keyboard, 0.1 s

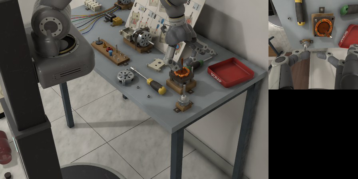R 157 898 1255, 16 97 -20, 84 -2 55, 20, tips 0 -23 158, 30 120 161, 0 20 160, -30 124 157. Camera 1046, -2 62 78, 100 4 0

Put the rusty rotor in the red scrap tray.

> d1 r2 w19 k3 l3
